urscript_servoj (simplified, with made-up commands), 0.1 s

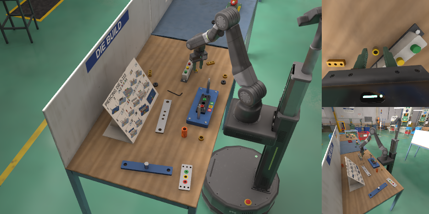R joints 30 40 92 1 48 16, 440 -290 52, 0 1 -100, 72 69 1, 37. Torso joints 475. Base. Camera 82 1444 1493, 24 -65 -72, -95 -32 -2
servoj([0.5187, 0.7022, 1.6050, 0.0110, 0.8353, 0.2806])
rq_move(168)
set_torso([0.475])
set_base([0.000, 0.000, 0.0000])

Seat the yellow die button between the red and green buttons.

servoj([0.5214, 0.7304, 1.6019, -0.0007, 0.8028, 0.2676])
set_base([0.000, 0.000, 0.0001])
